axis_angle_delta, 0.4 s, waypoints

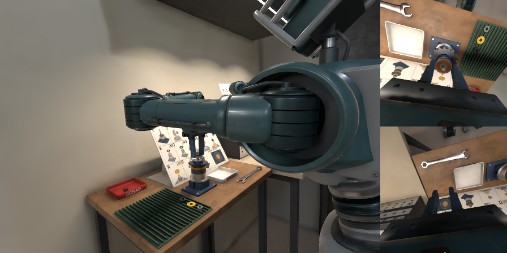R 408 -242 1070, 0 -1 -100, -1 100 -1, 26. L 443 16 1026, 0 0 -100, -2 100 0, 39. Base. Camera -59 558 1227, 70 -71 -13, -72 -70 -6

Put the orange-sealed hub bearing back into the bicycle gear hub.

right position: 0.0 0.0 0.0
left position: 0.0 0.0 -0.7; rotation: -0.49 -0.87 0.01 0.1; gripper: 2.9
base: 0.0 0.0 0.0
